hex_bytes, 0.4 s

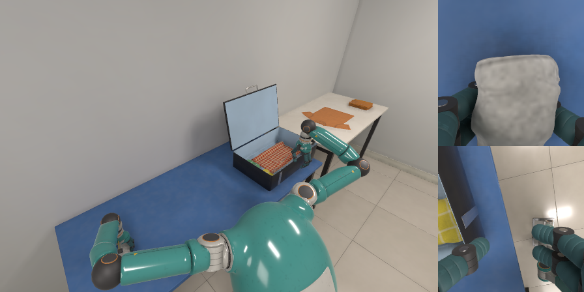R 450 759 945, 0 100 0, 51 0 -86, 41, tips 0 -30 145, 12 28 146, -12 29 147. L -469 991 560, 0 100 1, -91 0 -41, 15, tips 0 21 146, 12 -11 146, -12 -11 147. Base. Camera 1011, -1 56 83, 100 1 0

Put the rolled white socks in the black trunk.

800800800800800800AD58008008008008008008008008007FD7F9709800800800E45800800800800800800800800800800800800
